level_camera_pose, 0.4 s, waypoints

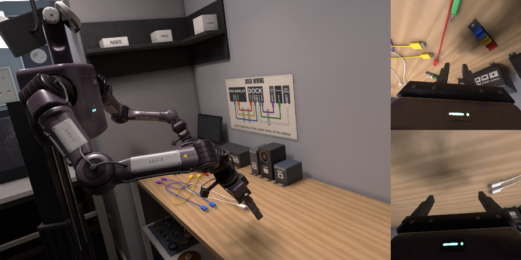R 105 463 801, 41 90 14, -33 1 94, 110. L -56 481 1434, 41 89 -20, 43 0 90, 31. Base. Camera 554, -3 22 98, 99 15 0
R526616450541590514467501594110 L486620608541589480543500590031 B500500500

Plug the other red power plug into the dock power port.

R526616450541590514467500594110 L492624585531589466574500567031
